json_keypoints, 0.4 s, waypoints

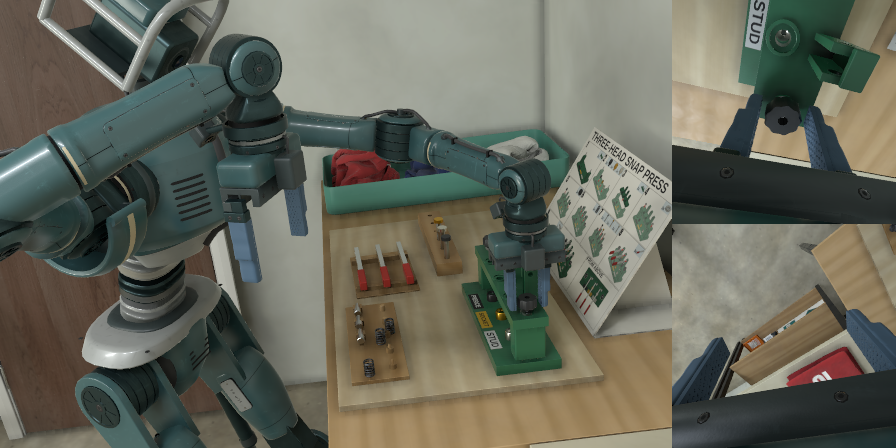R 383 -260 409, 0 0 -100, 0 100 0, 110. L 602 135 138, 0 0 -100, 90 43 0, 41. Base. Camera 763 -889 735, -40 83 -39, 92 38 -12
{"right": {"points": [383.5, -260.4, 529.5, 383.3, -325.3, 409.4, 383.4, -195.3, 409.6]}, "left": {"points": [601.8, 134.9, 258.2, 629.6, 148.3, 138.3, 574.9, 122.1, 138.0]}, "base": [0.0, 0.0, 0.000]}

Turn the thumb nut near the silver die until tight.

{"right": {"points": [383.5, -260.3, 529.9, 383.4, -325.2, 409.8, 383.4, -195.2, 409.9]}, "left": {"points": [602.5, 134.7, 258.5, 609.2, 163.9, 138.4, 595.4, 104.8, 138.6]}}
